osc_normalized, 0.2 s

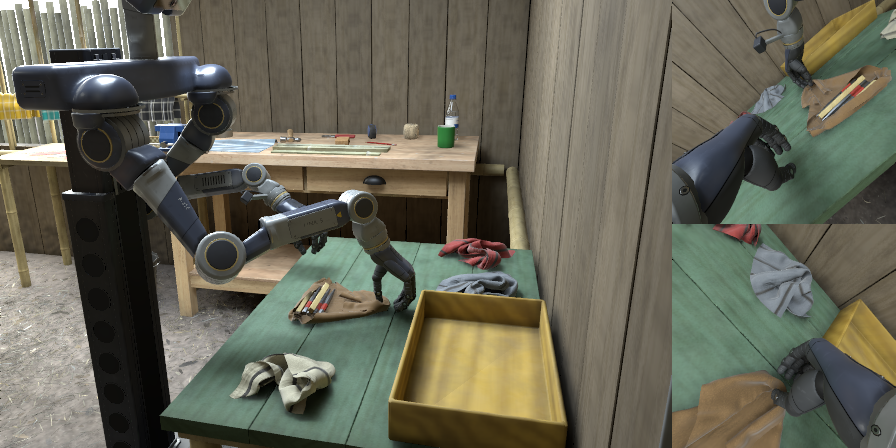R 572 7 25, -21 -2 -98, 95 24 -21, 23, tips 15 28 124, 21 66 125, 4 65 125, -13 65 122, -28 67 109. L 332 176 68, 24 -9 -97, -95 19 -25, 20, tips 15 -30 124, 21 -64 125, 4 -67 125, -13 -67 122, -28 -69 109. Base. Camera 776 -1149 580, -26 92 -30, 97 26 -2

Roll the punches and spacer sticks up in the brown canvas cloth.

[-0.003, -0.002, 0.002, 0.000, 0.000, 0.000, 0.54, 0.000, 0.000, 0.000, 0.001, -0.006, 0.004, 0.001, -0.007, -0.002, 0.000, 0.000, 0.000, 0.000, 0.000, 0.000, 0.000, 0.000, 0.000, 0.000, 0.000, 0.000, 0.51, -0.002, 0.016, 0.007, 0.000, -0.012, 0.000, 0.000, 0.000, 0.000, 0.000, 0.000, 0.000, 0.000, 0.000, 0.000, 0.000, 0.000, 0.000]
